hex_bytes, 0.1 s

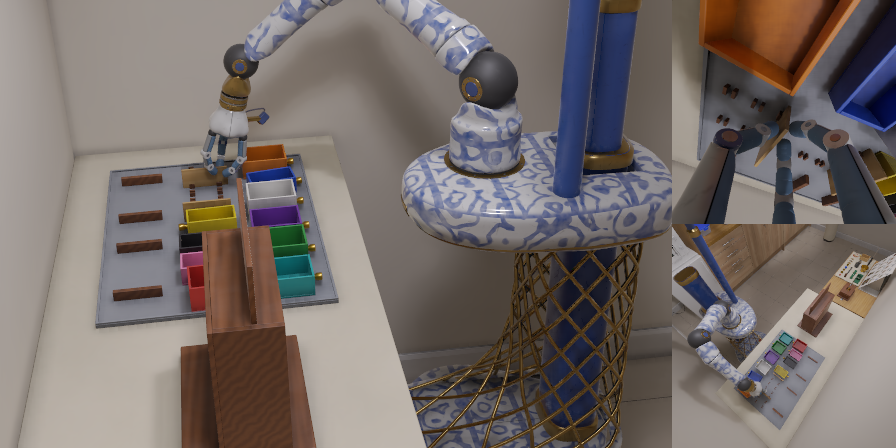R -283 1019 2016, -25 97 -4, 14 -1 -99, 14, tips 0 -16 147, 13 8 147, -13 7 147. Base. Camera 1871, -1 50 86, 100 3 0

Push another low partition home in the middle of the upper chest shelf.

801802807800800800F8680080F7FE7EF7F68008127F5800800800800
